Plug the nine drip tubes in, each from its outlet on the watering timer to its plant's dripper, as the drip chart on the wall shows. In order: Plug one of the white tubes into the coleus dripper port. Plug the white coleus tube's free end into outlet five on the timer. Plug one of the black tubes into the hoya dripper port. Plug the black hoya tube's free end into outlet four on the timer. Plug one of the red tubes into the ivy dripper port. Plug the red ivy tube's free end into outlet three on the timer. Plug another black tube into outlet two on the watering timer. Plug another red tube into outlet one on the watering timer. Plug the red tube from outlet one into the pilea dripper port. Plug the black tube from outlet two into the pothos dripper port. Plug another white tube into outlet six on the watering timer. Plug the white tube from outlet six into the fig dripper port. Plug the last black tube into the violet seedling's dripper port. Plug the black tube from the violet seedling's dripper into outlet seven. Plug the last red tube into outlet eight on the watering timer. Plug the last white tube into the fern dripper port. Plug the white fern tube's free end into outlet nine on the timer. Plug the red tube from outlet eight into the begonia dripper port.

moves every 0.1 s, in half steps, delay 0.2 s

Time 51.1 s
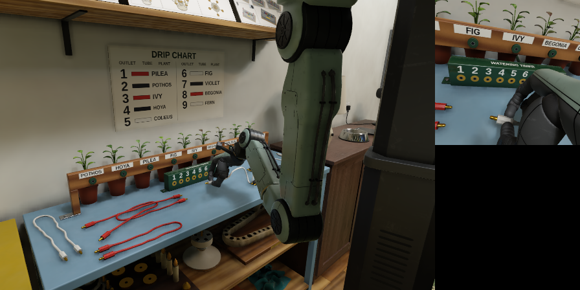C517 R497611494463593491478500598000t521541629i526567630m508554575r486552567e547587390

R497488518500536500500
R497488518500536500500
R499488515499538498500
R499488515499538498500
R497486516500536500500
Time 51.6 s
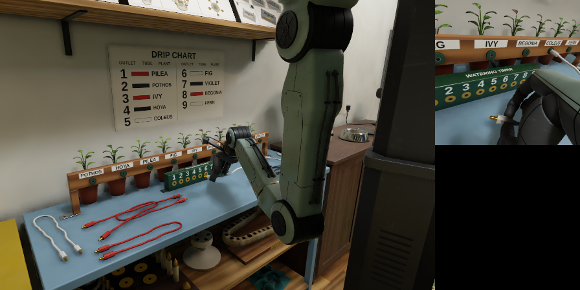C517 R496608500464593506518500598000t521541629i526567630m508554575r486552567e547587391

R496486514500536500500
R496488514499536498500
R497490516499536498500
R497492516499536498500
R495494516499538498500
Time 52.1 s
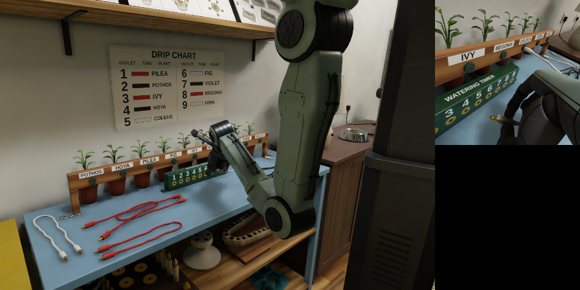C517 R496604504469593519551500586000t521541629i526567630m508554575r486552567e543586398

R493498519499538498500
R492506521499536498500
R490518522498532501500
R490538520498522501500
R489552518500512500500
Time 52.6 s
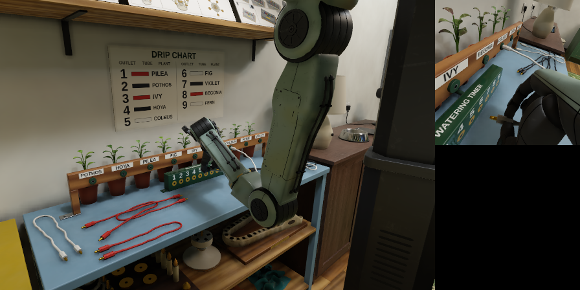C517 R494604509477593528576500565000t521541629i526567630m508554575r486552567e537585406

R490554514
R489546512500502500500
R494526506
hold
Rt503518491i502484491
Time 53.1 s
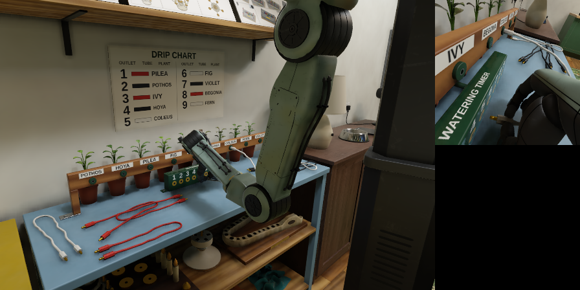C517 R491617514479593529581500558000t521541629i526567630m508554575r486552567e533584410

Rt502513494i501488494m500500499r500501499
Rt502510496i501491496
Rr500500499
Rm500500501
Rr500499500
